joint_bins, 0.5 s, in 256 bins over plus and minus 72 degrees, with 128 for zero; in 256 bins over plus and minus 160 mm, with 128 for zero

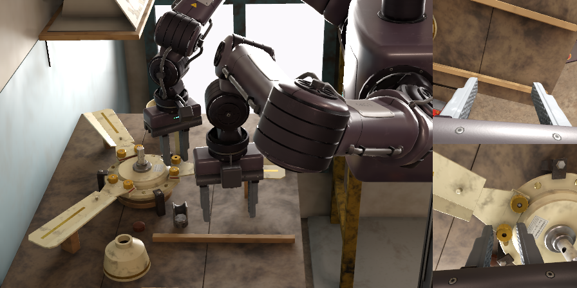R joints 117 27 -121 104 -67 19 -136, 473 -114 79, 0 0 -100, 86 50 0, 29. L joints 127 50 -110 135 -79 22 -86, 347 170 143, 0 -1 -100, -98 -18 0, 67. Torso joints 640. Base. Camera 290 1168 861, 6 -86 -50, -100 -6 -3

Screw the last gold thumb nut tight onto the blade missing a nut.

128 128 128 128 128 128 128 29 128 128 128 128 128 128 128 156 128 128 128 128
